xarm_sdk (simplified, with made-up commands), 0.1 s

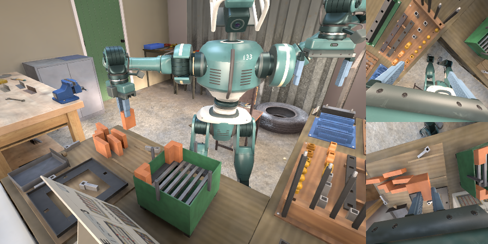R 338 -401 255, 0 0 -100, 50 87 0, 21. L 340 241 395, 0 0 -100, 0 -100 0, 110. Base. Camera 972 -78 574, -87 -14 -48, -14 99 -2
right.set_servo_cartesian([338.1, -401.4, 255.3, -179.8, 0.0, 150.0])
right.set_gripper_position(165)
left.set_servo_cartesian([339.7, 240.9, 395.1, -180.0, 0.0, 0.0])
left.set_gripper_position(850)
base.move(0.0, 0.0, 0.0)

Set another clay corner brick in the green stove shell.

right.set_servo_cartesian([360.5, -350.4, 268.2, -180.0, 0.1, 151.1])
right.set_gripper_position(3)
left.set_servo_cartesian([339.6, 241.2, 395.0, -180.0, 0.0, 0.0])
base.move(-0.2, -0.2, 0.0)
